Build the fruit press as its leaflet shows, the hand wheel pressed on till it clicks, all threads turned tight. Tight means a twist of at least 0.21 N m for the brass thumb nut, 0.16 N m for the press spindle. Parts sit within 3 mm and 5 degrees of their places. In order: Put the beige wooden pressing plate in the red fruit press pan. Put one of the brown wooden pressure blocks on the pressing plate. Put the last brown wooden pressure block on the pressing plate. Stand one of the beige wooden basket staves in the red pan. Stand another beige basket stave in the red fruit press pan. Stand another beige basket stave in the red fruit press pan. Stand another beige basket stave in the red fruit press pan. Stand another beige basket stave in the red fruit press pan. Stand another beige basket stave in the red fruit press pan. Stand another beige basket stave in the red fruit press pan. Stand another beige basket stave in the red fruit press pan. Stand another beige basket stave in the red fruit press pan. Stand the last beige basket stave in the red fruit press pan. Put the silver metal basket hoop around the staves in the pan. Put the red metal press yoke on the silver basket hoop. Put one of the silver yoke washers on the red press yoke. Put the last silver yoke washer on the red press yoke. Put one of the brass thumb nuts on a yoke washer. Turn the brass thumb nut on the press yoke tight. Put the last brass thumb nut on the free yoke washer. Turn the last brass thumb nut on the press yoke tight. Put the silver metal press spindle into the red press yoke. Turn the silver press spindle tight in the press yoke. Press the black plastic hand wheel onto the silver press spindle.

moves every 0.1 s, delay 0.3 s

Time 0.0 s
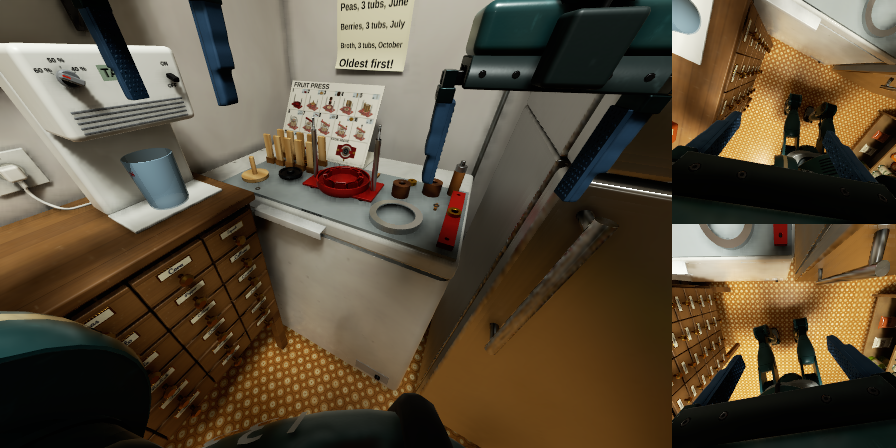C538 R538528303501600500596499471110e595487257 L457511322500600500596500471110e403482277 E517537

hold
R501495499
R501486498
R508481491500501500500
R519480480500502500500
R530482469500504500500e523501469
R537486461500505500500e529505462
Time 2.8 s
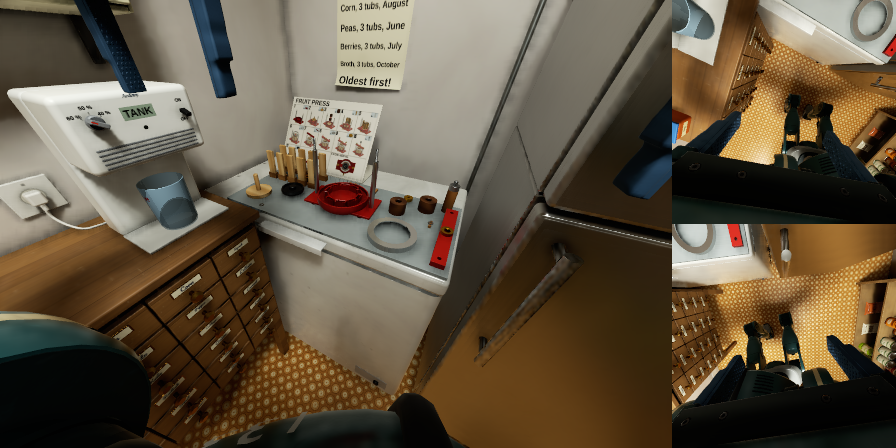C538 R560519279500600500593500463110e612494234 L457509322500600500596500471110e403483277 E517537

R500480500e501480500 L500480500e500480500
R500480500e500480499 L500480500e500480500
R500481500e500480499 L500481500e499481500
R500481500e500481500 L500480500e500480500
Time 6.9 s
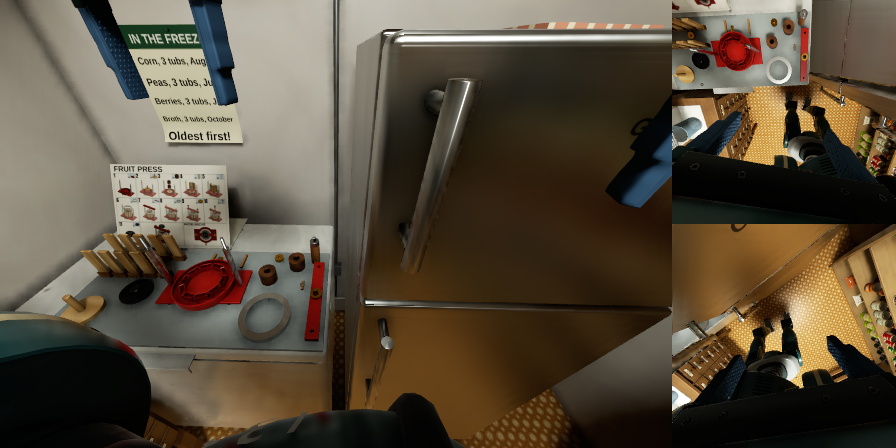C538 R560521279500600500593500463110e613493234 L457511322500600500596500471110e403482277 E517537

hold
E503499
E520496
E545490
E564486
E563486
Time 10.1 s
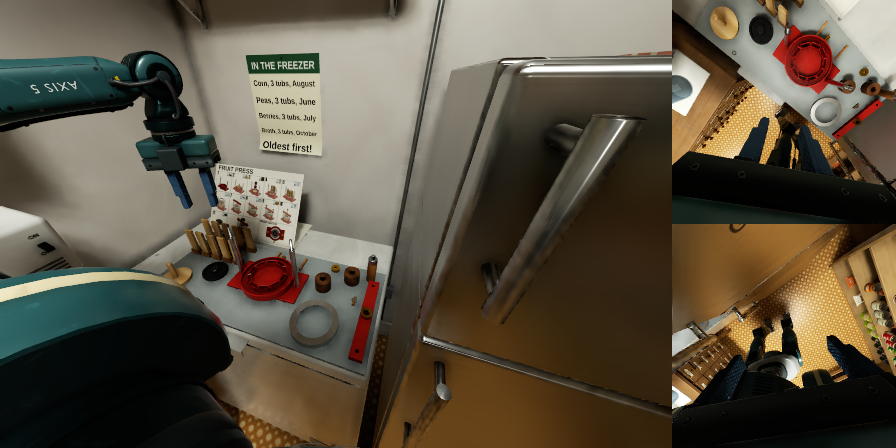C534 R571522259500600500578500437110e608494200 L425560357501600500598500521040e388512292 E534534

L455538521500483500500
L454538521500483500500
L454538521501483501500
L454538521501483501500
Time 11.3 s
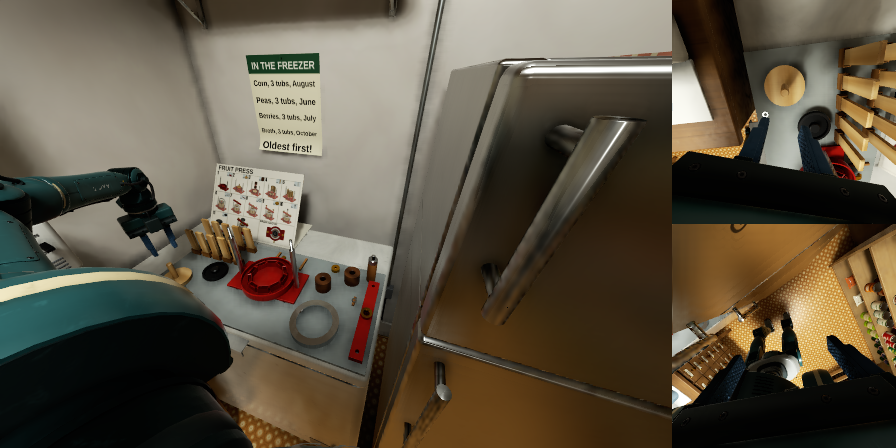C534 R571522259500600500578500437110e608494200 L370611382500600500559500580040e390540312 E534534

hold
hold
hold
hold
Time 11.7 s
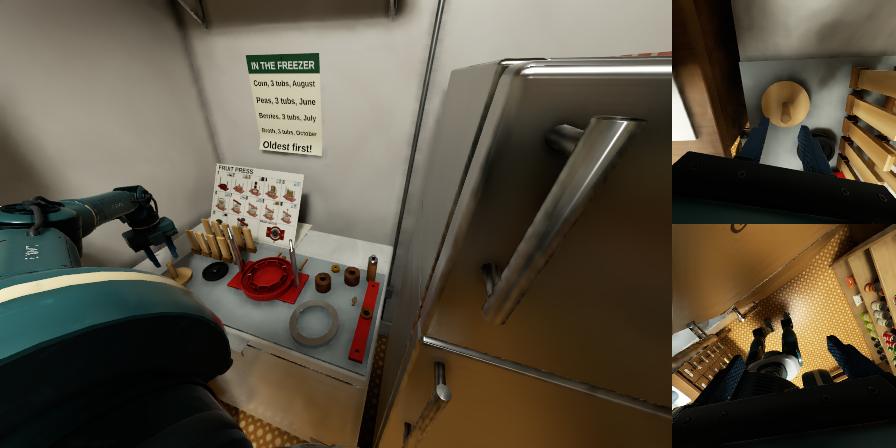C534 R571522259500600500578500437110e608494200 L365622384500600500555500583040e394549317 E534534

hold
L498504502500500501500
L497509503
L498515502
L499518501
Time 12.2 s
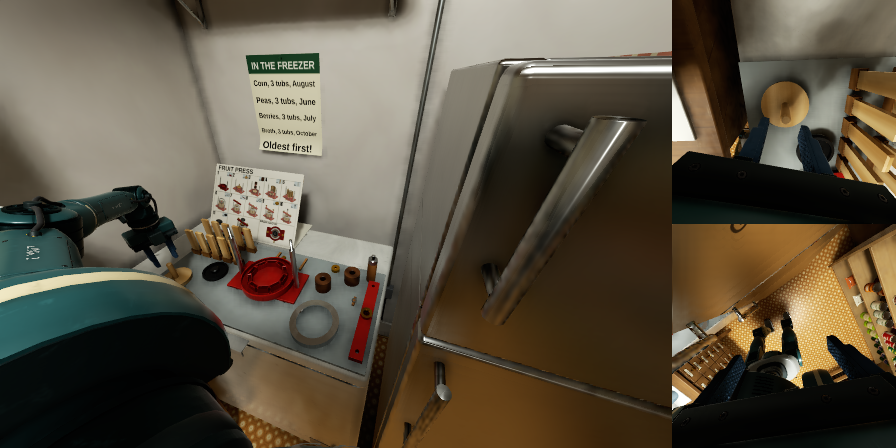C534 R571522259500600500578500437110e608494200 L365622384499600500555500584040e394550317 E534534

L500517500
L500513500
L500508500
L500502500500500500460
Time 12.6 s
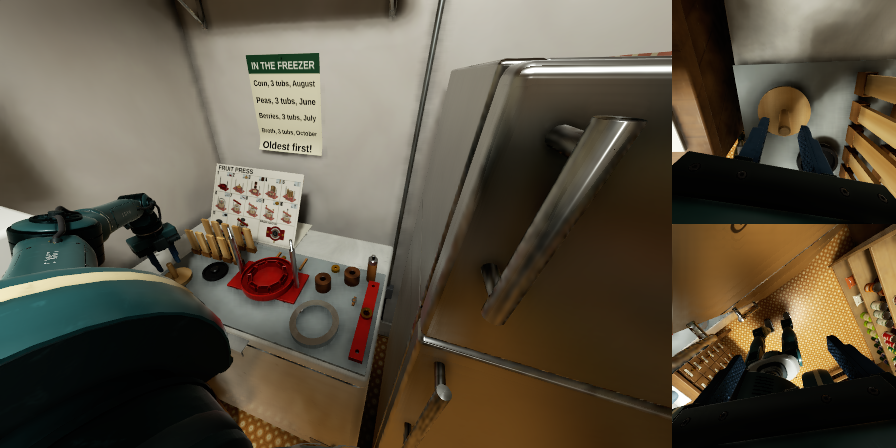C534 R571522259500600500578500437110e608494200 L364629385499600500555500584040e396554319 E534534

L500500500
hold
hold
hold
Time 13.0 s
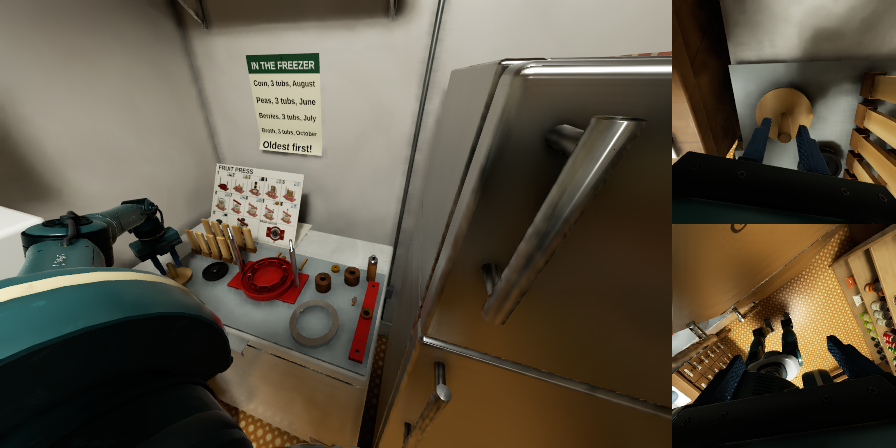C534 R571522259500600500578500437110e608494200 L364631385499600500555500584026e398557320 E534534

hold
L500498500
L500490500
L502479500
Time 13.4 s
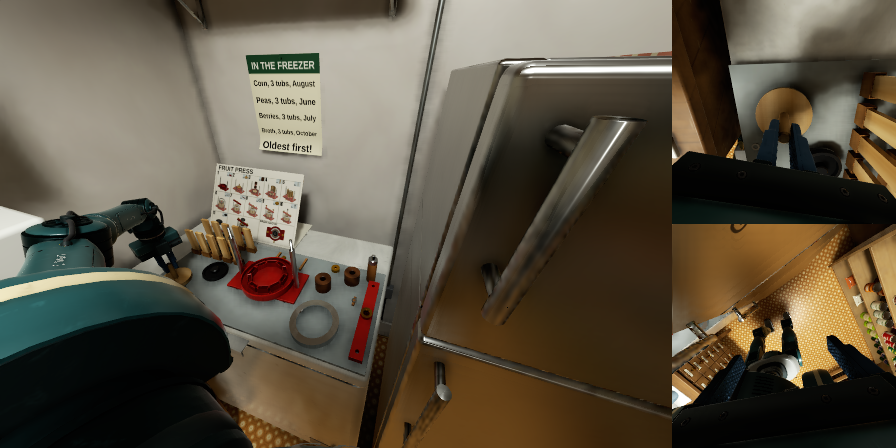C534 R571522259500600500578500437110e608494200 L364632385499600500555500584015e398557320 E534534

L510466497
L522458493500501500500
L536466488500503500500
L548481485500504499500
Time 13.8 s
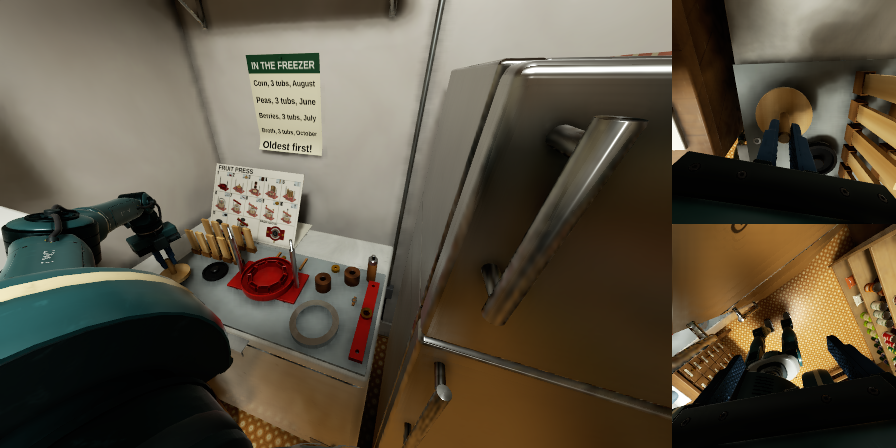C534 R571522259500600500578500437110e608494200 L366623384499600501555500584015e394549316 E534534

L555491483499505499500
L558495482499505499500e496482488
L560497483500505499500e498489493
L562497486500506499500
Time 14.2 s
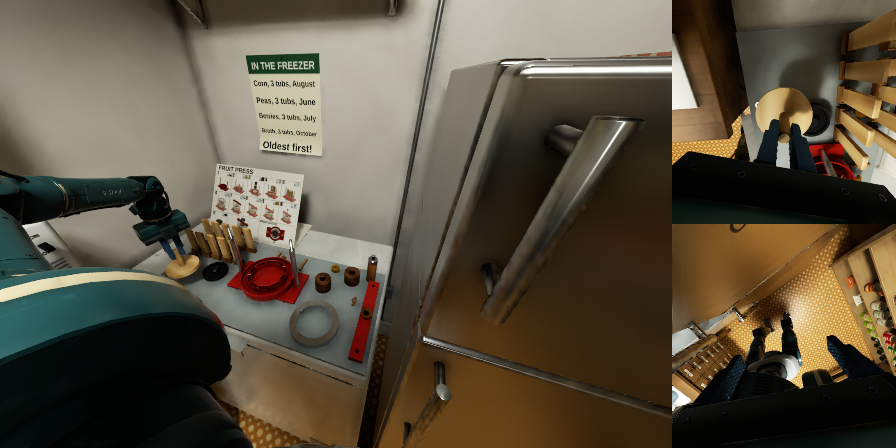C534 R571522259500600500578500437110e608494200 L385613379499600500560500580015e389531308 E534534

L562498493500506500500
L562498502500505500500
L560498512500505499500
L557499519500505499500
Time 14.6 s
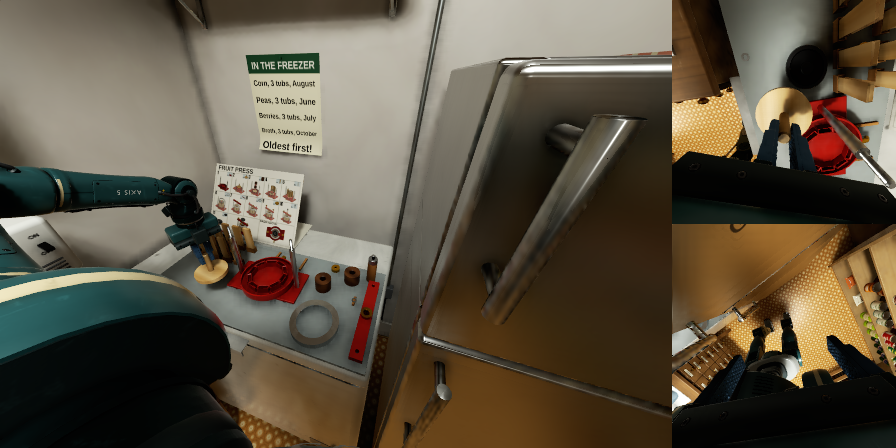C534 R571522259500600500578500437110e608494200 L409611373499600501565500576015e389528306 E534534

L547504521500504499500
L536511519500503500500
L521517512
L507520505
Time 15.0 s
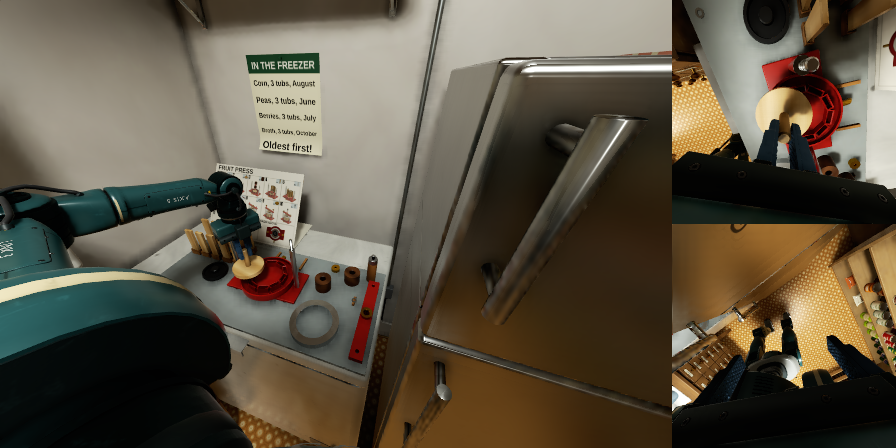C534 R571522259500600500578500437110e608494200 L437612380500600500571500570015e395550318 E534534

L500514501
L500506499
hold
hold
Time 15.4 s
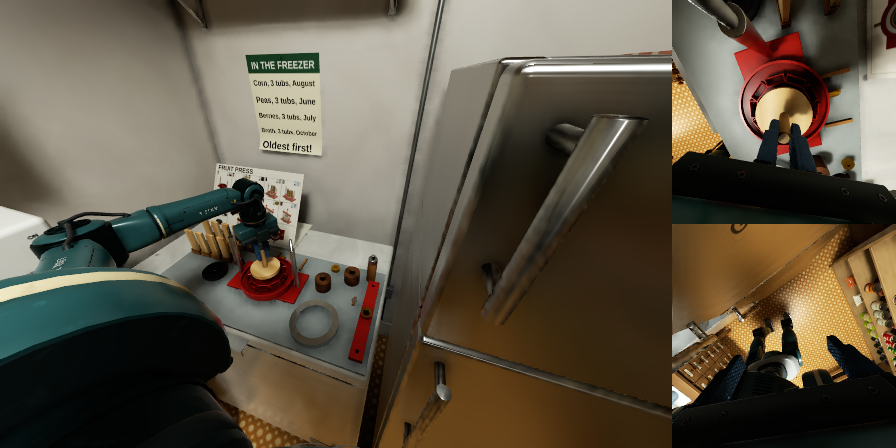C534 R571522259500600500578500437110e608494200 L442619383499600500572501569015e400559321 E534534

L500504500
L500509500500501499500
L500513500
L500515500500500500500
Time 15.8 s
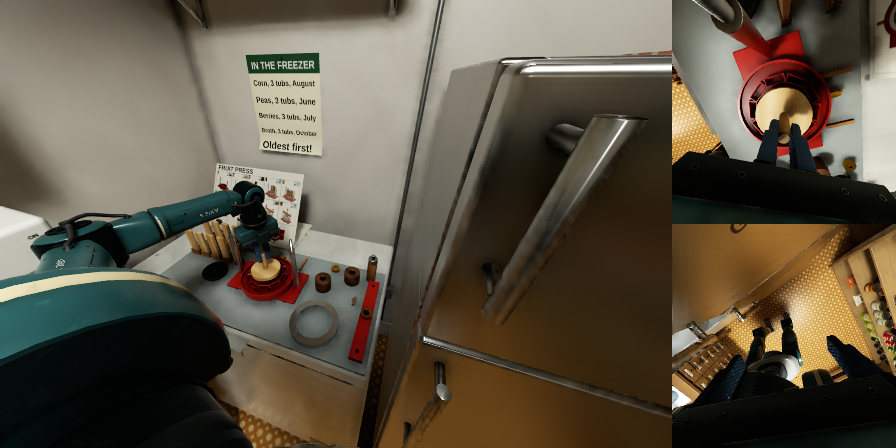C534 R571522259500600500578500437110e608494200 L442620383499600500572500569015e400559322 E534534

L500512500
L500507500
L500503500
hold
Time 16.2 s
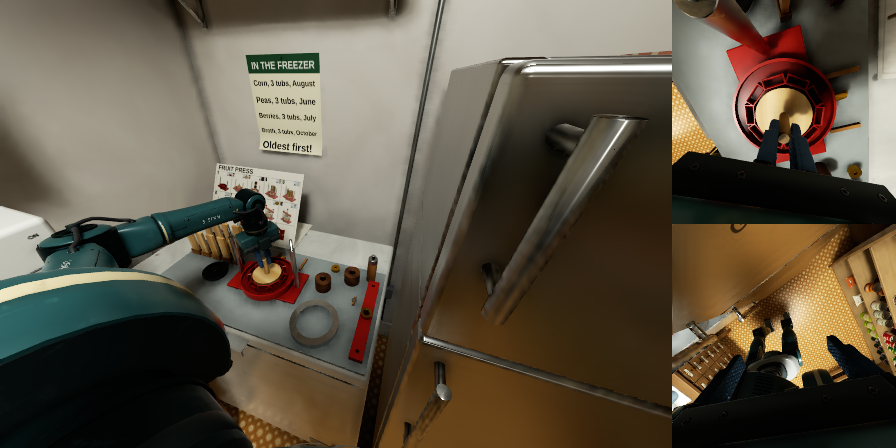C534 R571522259500600500578500437110e608494200 L442625383500600500572500569015e400561321 E534534

hold
L500501500500500500515
hold
hold
hold
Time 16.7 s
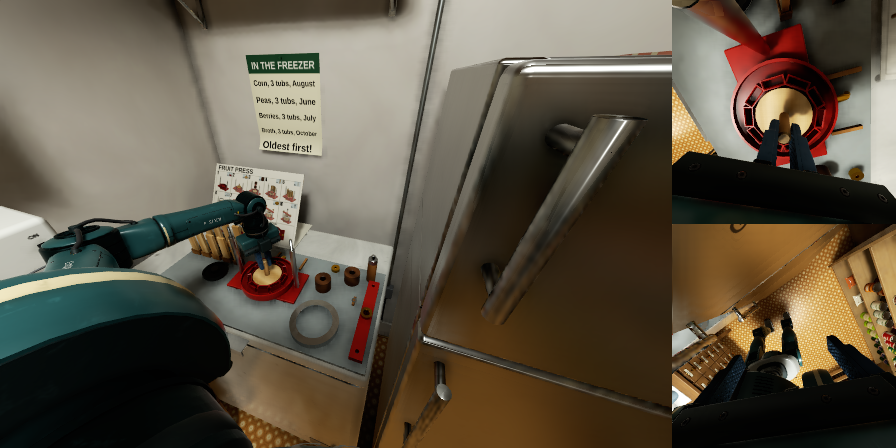C534 R571522259500600500578500437110e608494200 L442626383499600500572500569016e400561322 E534534

L500495500
L500486500
L502473502
L506460505500499500500
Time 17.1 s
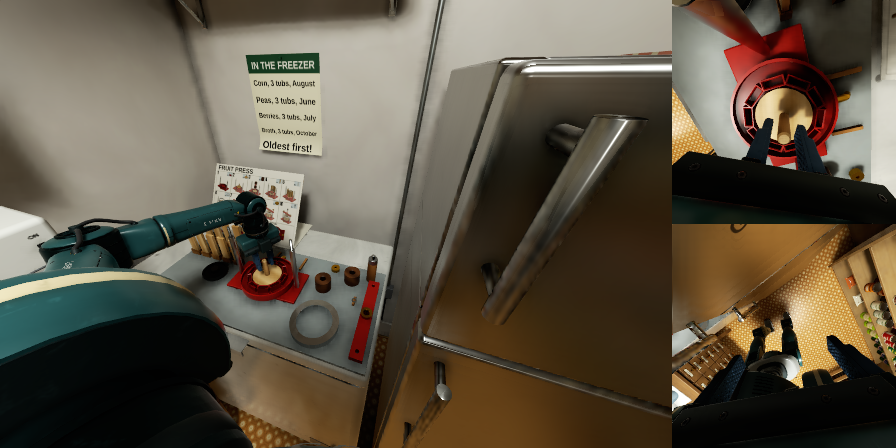C534 R571522259500600500578500437110e608494200 L442626383499600500572500569030e400561321 E534534

L515460513500496500540
L527473523500492500540
L538486531500489500540
L544495535500488500533
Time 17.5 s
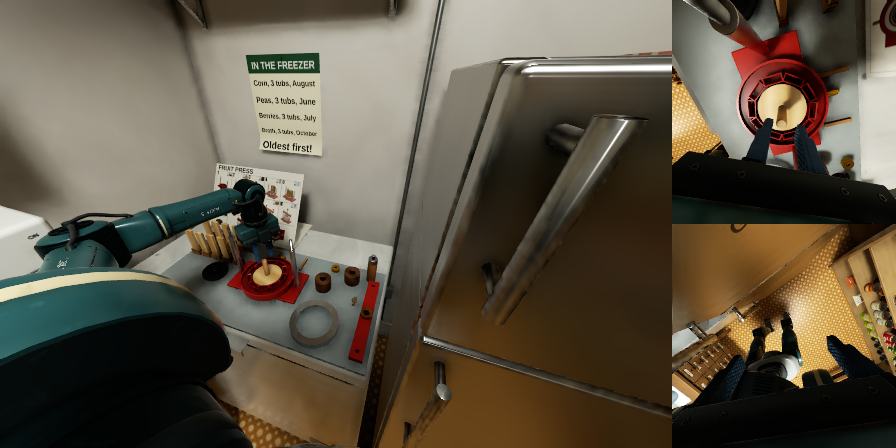C534 R571522259500600500578500437110e608494200 L443615384500600500572500569030e401559322 E534534

L546499526500487500500
L545500507500486500500
L542501485501486500500
L539502466501487500500
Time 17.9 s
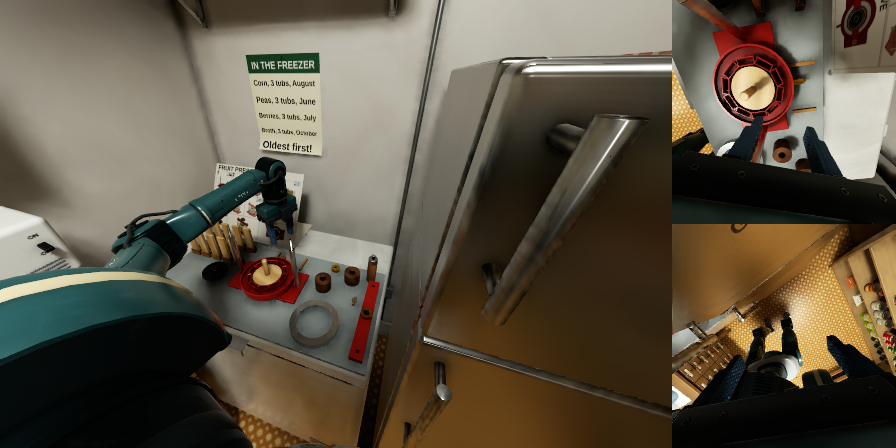C534 R571522259500600500578500437110e608494200 L461607398500600499559500581064e425567336 E534534

L534510457500488500500e493508494
L529522459500489500500e493509494
L521535468500492500500
L512547481499495500500
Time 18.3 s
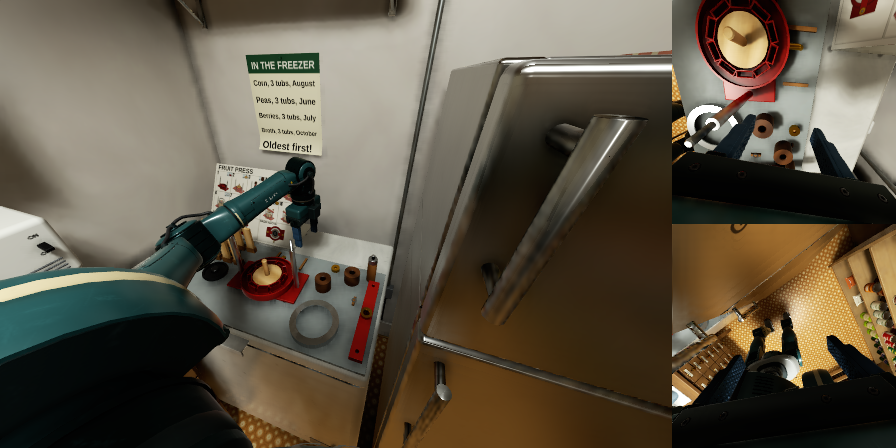C534 R571522259500600500578500437110e608494200 L479608389500600500541500591074e428571336 E534534

L505545492
L502533497
L500518500
L500507500
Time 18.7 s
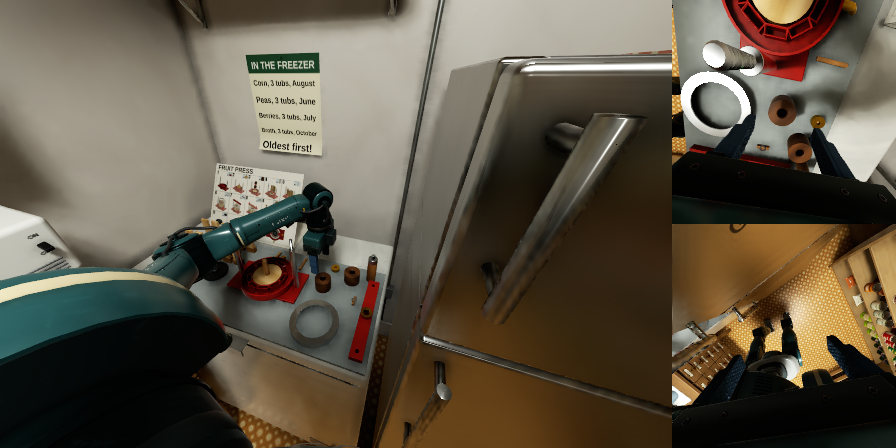C534 R571522259500600500578500437110e608494200 L487624378499600500531500595074e427577333 E534534

hold
hold
L500509500
L500518501
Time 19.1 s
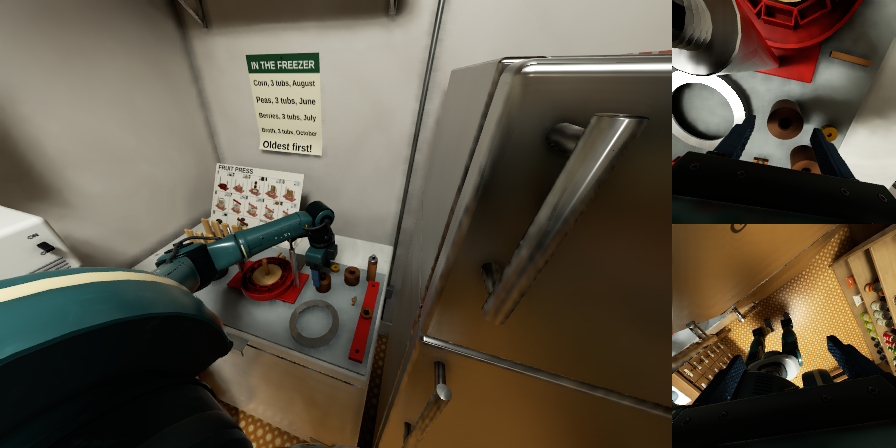C534 R571522259500600500578500437110e608494200 L487631378499600500531500595074e428579332 E534534

L500522501
L501520501
L501512501
L500504501501499500460
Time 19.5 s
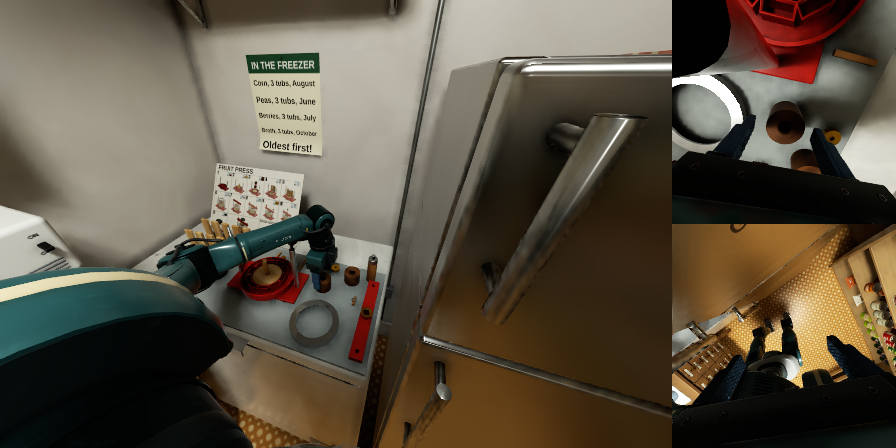C534 R571522259500600500578500437110e608494200 L487636378499600500531500595074e428581332 E534534

L500500500501500500460
L500499500500500500460
L500500500500500500460
L500500500500500500460
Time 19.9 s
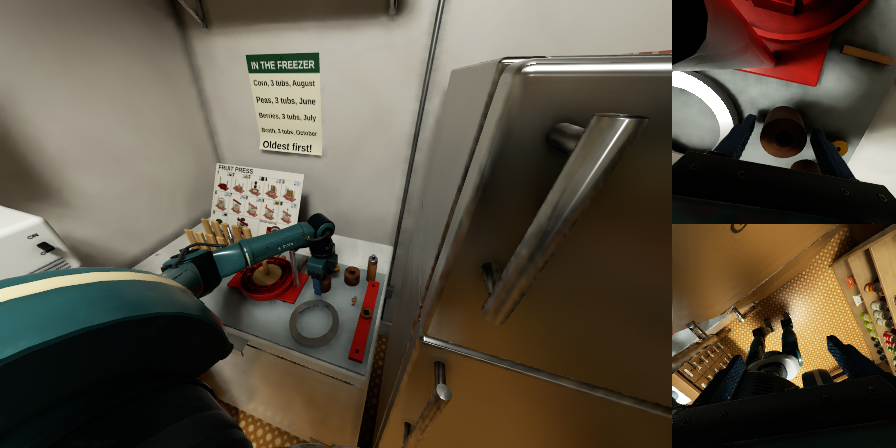C534 R571522259500600500578500437110e608494200 L487641378499600501531500595066e429582331 E534534

L500500500500500500490
L500499500500500500490
L500491500500500500490
L500479500
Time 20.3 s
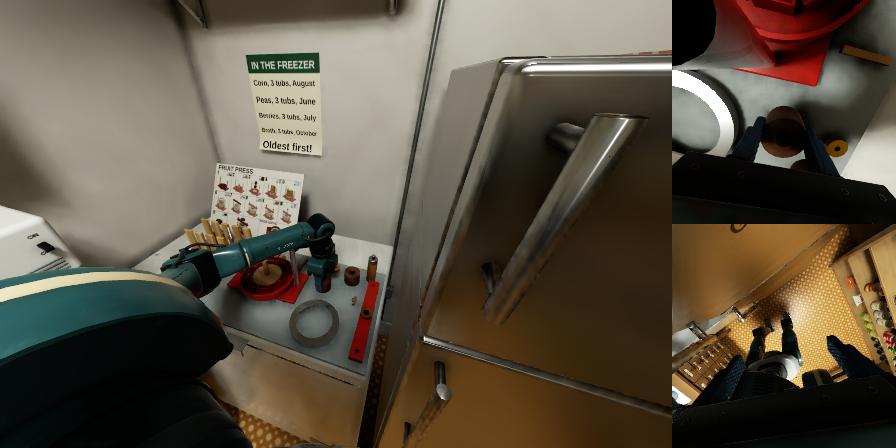C534 R571522259500600500578500437110e608494200 L487641378499600500531500595049e429582331 E534534

L500462500
L499448501
L494444508499499500500
L488448517499497500500
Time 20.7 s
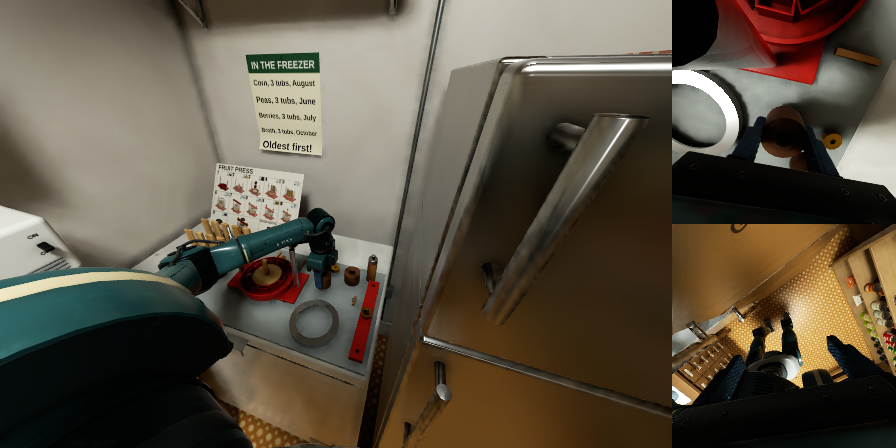C534 R571522259500600500578500437110e608494200 L487632378499600501531500595049e428578332 E534534

L479461530500495500500
L470476540500494500500e504487506
L464488542500493500500
L461495536501492500500
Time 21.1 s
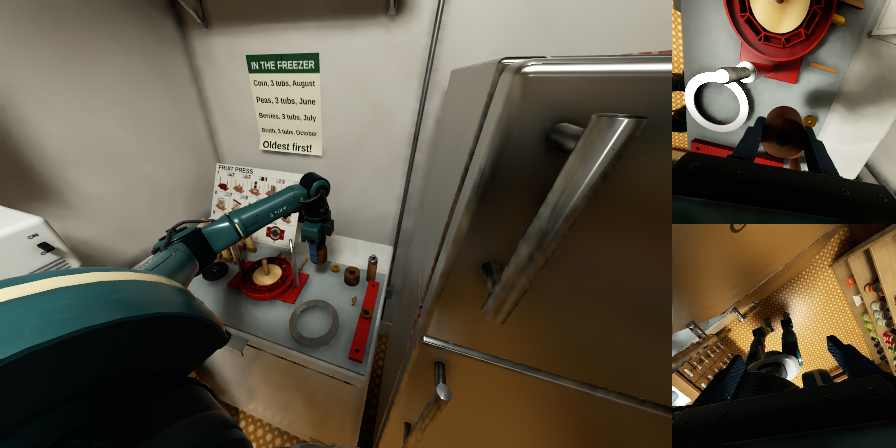C534 R571522259500600500578500437110e608494200 L484611383500600500528500596049e427572336 E534534

L456498516501492501500
L454498492501492501500
L452498473500492500500
L454500465500492500500
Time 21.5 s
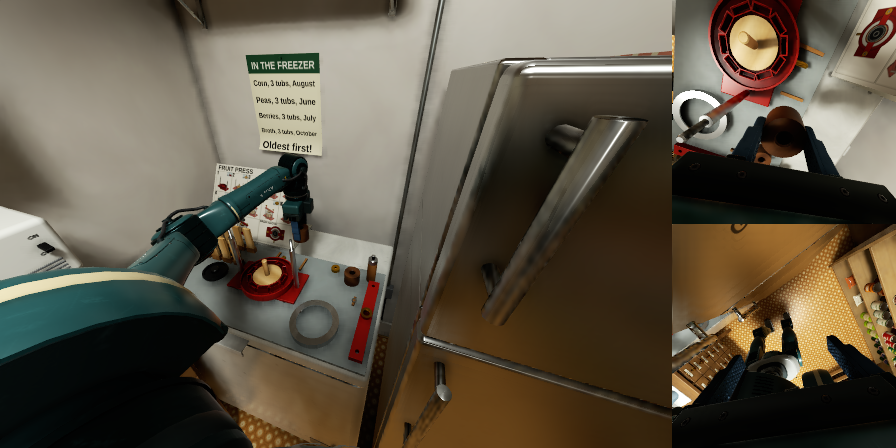C534 R571522259500600500578500437110e608494200 L464606399500600500515500599049e425566337 E534534

L464506468500494500500
L475513476499496500500
L487518487
L495520496499499500500
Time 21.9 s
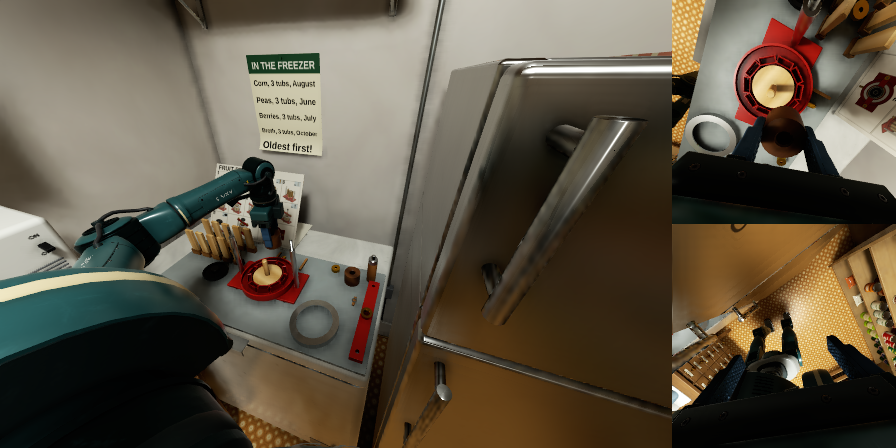C534 R571522259500600500578500437110e609494200 L447606388499600501505499600049e408562328 E534534

L499513500
hold
hold
hold
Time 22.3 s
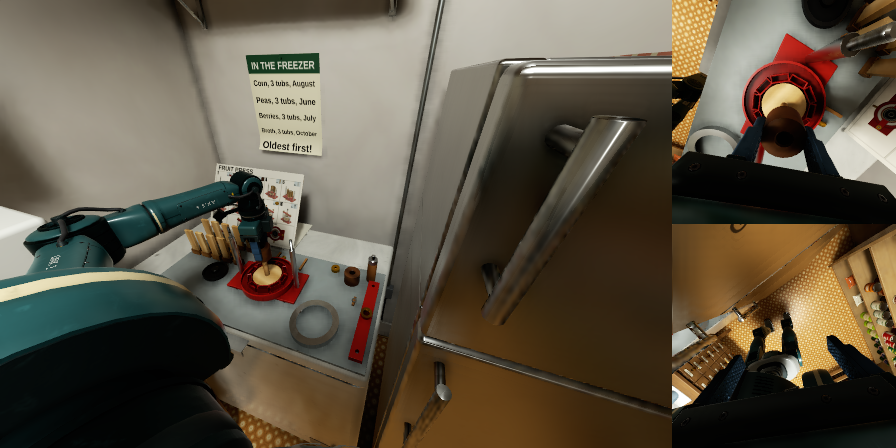C534 R571522259500600500578500437110e608494200 L442614383499600500502500600049e399557322 E534534

L500504500
L500509500501500500500
L500519500
L500528500
L500533499
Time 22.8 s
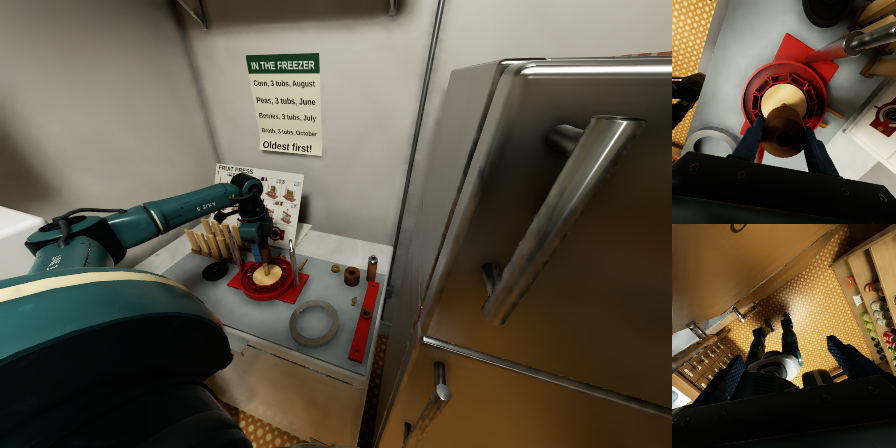C534 R571522259500600500578500437110e608494200 L442615383499600500502500600049e399557321 E534534

L500531500
L500521500
L500510500
L500503500
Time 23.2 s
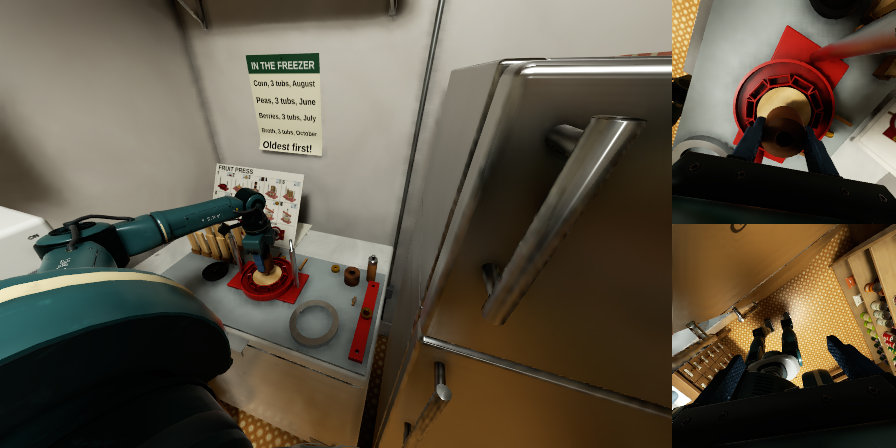C534 R571522259500600500578500437110e608494200 L442627383499600501502499600049e401562321 E534534

hold
hold
L500500500500500500515
hold
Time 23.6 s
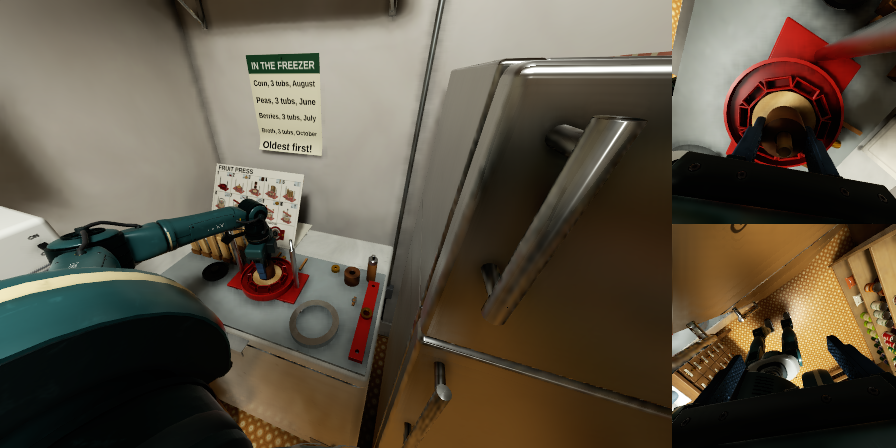C534 R571522259500600500578500437110e608494200 L442632383499600501502499600049e401563322 E534534

hold
hold
hold
L500500500
L500495500
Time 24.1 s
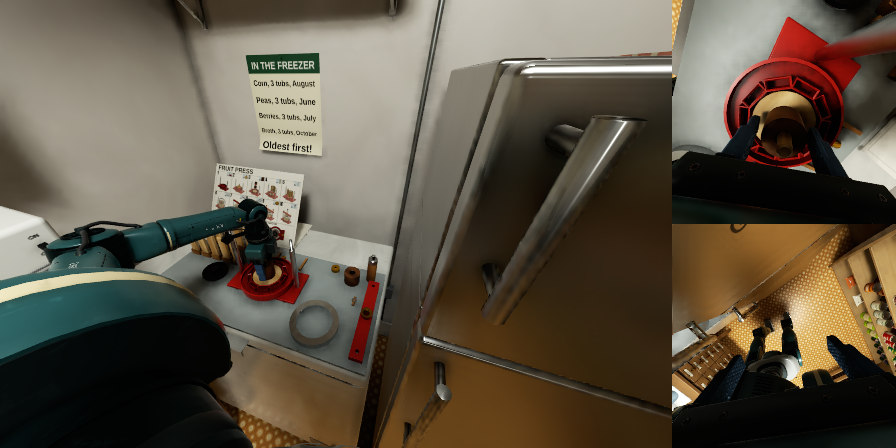C534 R571522259500600500578500437110e608494200 L442632383499600501502499600064e401563322 E534534

L500486500
L503472499
L508459497
L519459492500501500510
L535472485
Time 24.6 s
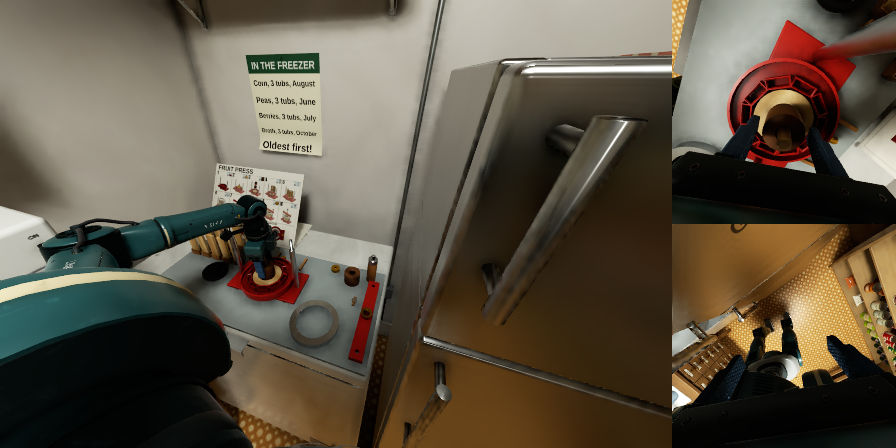C534 R571522259500600500578500437110e608494200 L442625383499600501502499600064e400560321 E534534

L549487481
L555496480
L558500484499501500500
L561500492
